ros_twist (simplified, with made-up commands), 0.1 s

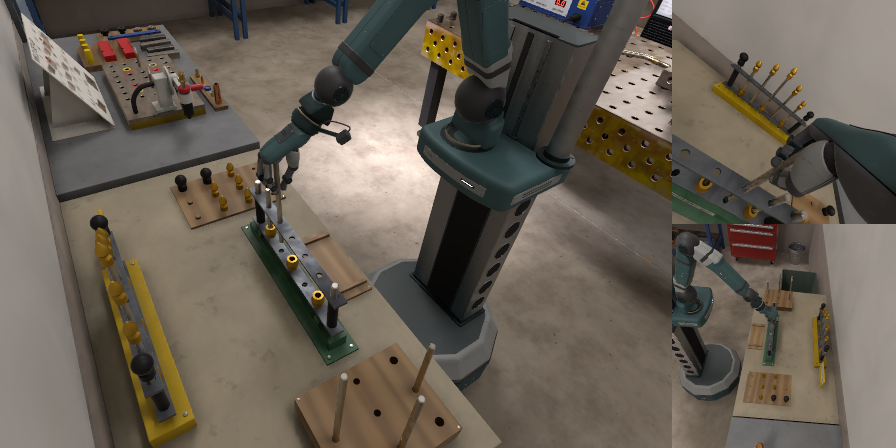R 562 -69 256, 6 0 -100, 98 -17 6, 3, tips 15 37 124, 24 56 125, 6 54 126. Base. Camera 881 586 837, -43 -59 -69, -83 55 5

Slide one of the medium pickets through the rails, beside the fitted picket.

twist: {linear: {x: -0.003, y: 0.000, z: -0.112}, angular: {x: 0.00, y: 0.00, z: 0.00}}
gripper: {position: 0.000}
thumb: {thumb_x: 0.000, thumb_y: 0.000, thumb_z: 0.000}
index: {index_x: 0.000, index_y: 0.000, index_z: 0.000}
middle: {middle_x: 0.000, middle_y: 0.000, middle_z: 0.000}
cmd_vel: {linear: {x: 0.000, y: 0.000}, angular: {z: 0.00}}
